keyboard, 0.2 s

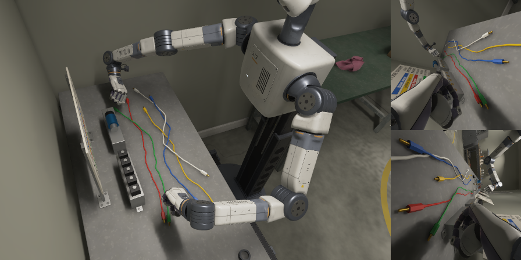R -319 965 956, -38 79 -49, 79 0 -62, 0, tips 17 40 107, 19 52 108, 6 44 74, -10 40 66, -21 39 60. L -8 913 398, -45 89 -6, 22 5 -97, 0, tips 17 -40 107, 19 -51 108, 6 -44 72, -10 -40 64, -21 -39 58. Base. Camera 1026, 7 76 64, 100 -9 0

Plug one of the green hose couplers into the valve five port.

R> f3 thumb 1 1 0 index 1 -3 -1 middle 0 0 -3 ring 0 0 -3 little 0 0 -2 L> f22 s4 k2 e2 j2 middle 0 0 -3 ring 0 0 -1
